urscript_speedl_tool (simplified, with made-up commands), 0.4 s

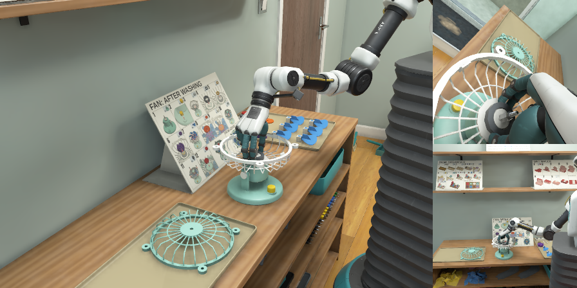R 103 503 1044, 0 100 0, -54 0 -84, 44, tips 15 15 124, 24 74 125, 7 75 125, -10 42 57, -22 41 52. Base. Camera 627, -1 41 91, 100 2 0

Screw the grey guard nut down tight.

speedl(in_tool([-0.002, 0.000, 0.001, -0.01, 0.01, 1.66]), a=5)
rq_move(177)
set_thumb([0.000, 0.000, 0.000])
set_index([0.000, 0.000, 0.000])
set_middle([0.000, -0.003, 0.000])
set_ring([-0.002, 0.002, -0.005])
set_little([0.000, 0.000, 0.000])
set_base([0.000, 0.000, 0.000])
